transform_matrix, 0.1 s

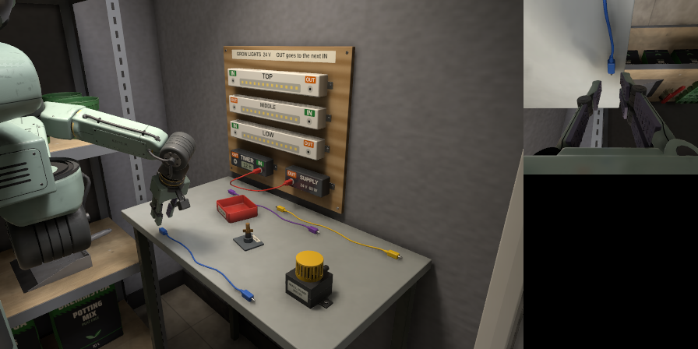R 550 187 869, 5 51 -86, -99 10 0, 28. Base. Camera 80 -639 1323, 68 64 -35, 68 -73 -2
matrix: -0.088 -0.995 0.053 0.550 -0.853 0.103 0.512 0.187 -0.515 0.000 -0.857 0.869; gripper: 0.028
base: 0.000 0.000 0.000

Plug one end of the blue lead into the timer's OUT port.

matrix: -0.085 -0.995 0.048 0.549 -0.853 0.098 0.512 0.187 -0.514 0.002 -0.858 0.864
